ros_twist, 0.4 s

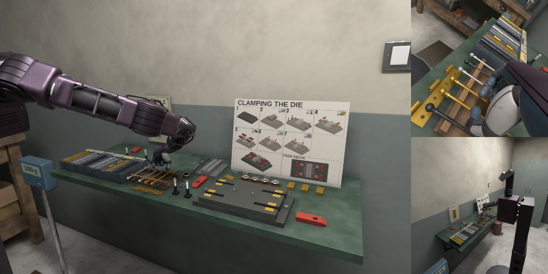R 416 -290 59, -18 3 -98, 8 100 1, 8, tips 15 24 90, 15 54 91, 5 36 62, -9 34 55, -18 32 50. Base. Camera -344 -832 469, 87 40 -29, 40 -92 -5

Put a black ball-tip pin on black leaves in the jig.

twist: {linear: {x: -0.003, y: -0.042, z: 0.000}, angular: {x: -0.01, y: 0.00, z: -0.03}}
gripper: {position: 0.008}
thumb: {thumb_x: 0.000, thumb_y: 0.000, thumb_z: 0.000}
index: {index_x: 0.000, index_y: 0.000, index_z: 0.000}
middle: {middle_x: 0.000, middle_y: 0.000, middle_z: 0.000}
ring: {ring_x: 0.000, ring_y: 0.000, ring_z: 0.000}
little: {little_x: 0.000, little_y: 0.000, little_z: 0.000}
cmd_vel: {linear: {x: 0.000, y: 0.000}, angular: {z: 0.000}}
